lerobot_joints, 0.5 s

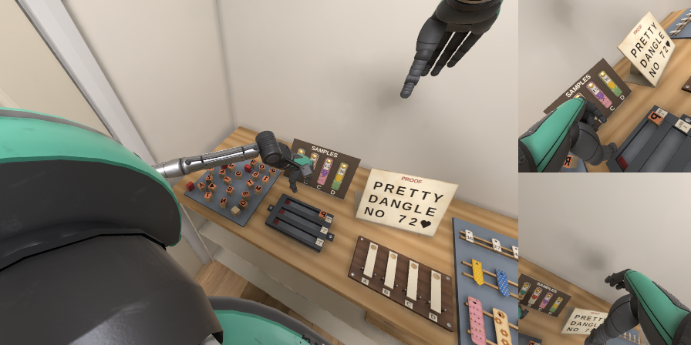R joints 110 11 -85 77 -109 86 -115, 553 52 1225, 0 0 -100, 100 0 0, 96, tips 15 -12 123, 21 106 124, 4 106 125, -13 107 122, -28 104 102. L joints 22 52 -36 111 41 -55 32, 476 195 885, -2 -14 -99, -98 21 -1, 25, tips 15 -19 124, 15 -75 125, 6 -43 74, -10 -40 66, -21 -39 60. Torso joints 334. Base. Head 37 46. Camera 83 49 1390, 52 42 -74, 60 -80 -3
{"right_j1.pos": 110.1, "right_j2.pos": 11.2, "right_j3.pos": -85.5, "right_j4.pos": 76.8, "right_j5.pos": -108.6, "right_j6.pos": 86.2, "right_j7.pos": -114.6, "right_grip.pos": 100, "right_thumb_x.pos": 15.0, "right_thumb_y.pos": -12.0, "right_thumb_z.pos": 123.1, "right_index_x.pos": 21.1, "right_index_y.pos": 105.6, "right_index_z.pos": 124.2, "right_middle_x.pos": 4.0, "right_middle_y.pos": 106.3, "right_middle_z.pos": 125.3, "right_ring_x.pos": -12.5, "right_ring_y.pos": 106.7, "right_ring_z.pos": 121.6, "right_little_x.pos": -28.2, "right_little_y.pos": 104.4, "right_little_z.pos": 102.2, "left_j1.pos": 21.5, "left_j2.pos": 52.4, "left_j3.pos": -36.3, "left_j4.pos": 110.6, "left_j5.pos": 40.9, "left_j6.pos": -55.5, "left_j7.pos": 32.3, "left_grip.pos": 26, "left_thumb_x.pos": 15.1, "left_thumb_y.pos": -19.0, "left_thumb_z.pos": 124.2, "left_index_x.pos": 15.4, "left_index_y.pos": -74.8, "left_index_z.pos": 125.0, "left_middle_x.pos": 5.9, "left_middle_y.pos": -43.4, "left_middle_z.pos": 74.1, "left_ring_x.pos": -9.8, "left_ring_y.pos": -39.9, "left_ring_z.pos": 66.1, "left_little_x.pos": -21.0, "left_little_y.pos": -38.8, "left_little_z.pos": 59.6, "t1.pos": 334.3, "forward.pos": 0.0, "left.pos": 0.0, "turn_left.pos": 0.0, "pan.pos": 37.2, "tilt.pos": 45.9}

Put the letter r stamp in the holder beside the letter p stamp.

{"right_j1.pos": 110.1, "right_j2.pos": 11.2, "right_j3.pos": -85.4, "right_j4.pos": 76.8, "right_j5.pos": -108.6, "right_j6.pos": 86.2, "right_j7.pos": -114.6, "right_grip.pos": 100, "right_thumb_x.pos": 14.9, "right_thumb_y.pos": -12.0, "right_thumb_z.pos": 123.1, "right_index_x.pos": 21.1, "right_index_y.pos": 105.6, "right_index_z.pos": 124.3, "right_middle_x.pos": 3.9, "right_middle_y.pos": 106.3, "right_middle_z.pos": 125.3, "right_ring_x.pos": -12.6, "right_ring_y.pos": 106.7, "right_ring_z.pos": 121.6, "right_little_x.pos": -28.2, "right_little_y.pos": 104.3, "right_little_z.pos": 102.2, "left_j1.pos": 28.6, "left_j2.pos": 59.5, "left_j3.pos": -36.6, "left_j4.pos": 90.7, "left_j5.pos": 76.6, "left_j6.pos": -49.0, "left_j7.pos": -22.4, "left_grip.pos": 26, "left_thumb_x.pos": 15.0, "left_thumb_y.pos": -19.2, "left_thumb_z.pos": 124.2, "left_index_x.pos": 15.3, "left_index_y.pos": -75.0, "left_index_z.pos": 124.9, "left_middle_x.pos": 5.7, "left_middle_y.pos": -43.6, "left_middle_z.pos": 73.7, "left_ring_x.pos": -9.8, "left_ring_y.pos": -39.9, "left_ring_z.pos": 66.1, "left_little_x.pos": -20.6, "left_little_y.pos": -38.8, "left_little_z.pos": 59.7, "t1.pos": 334.3, "forward.pos": -0.1, "left.pos": 0.0, "turn_left.pos": 0.0, "pan.pos": 37.2, "tilt.pos": 45.9}
